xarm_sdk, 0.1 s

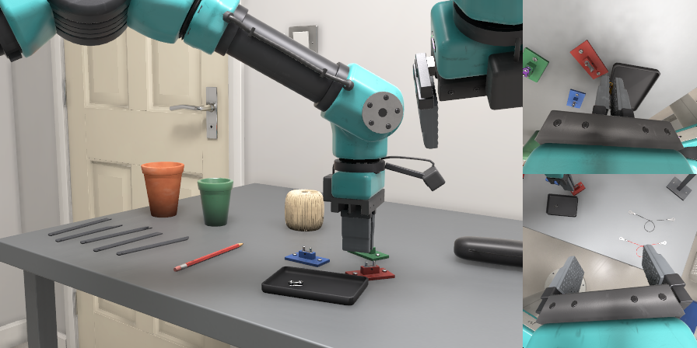R 577 -333 262, 59 36 -72, 62 -77 13, 94. L 754 -42 61, 0 -1 -100, -90 -44 0, 7. Camera 111 -589 294, 64 75 -16, 76 -65 0
right.set_servo_cartesian([577.3, -333.1, 262.0, 169.5, -42.8, 46.2])
right.set_gripper_position(850)
left.set_servo_cartesian([754.2, -41.8, 61.3, 179.9, -0.7, -64.0])
left.set_gripper_position(67)

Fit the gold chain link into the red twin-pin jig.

right.set_servo_cartesian([577.4, -333.1, 262.0, 169.5, -42.9, 46.2])
left.set_servo_cartesian([767.6, -39.9, 60.3, 179.9, -0.7, -54.5])
left.set_gripper_position(1)
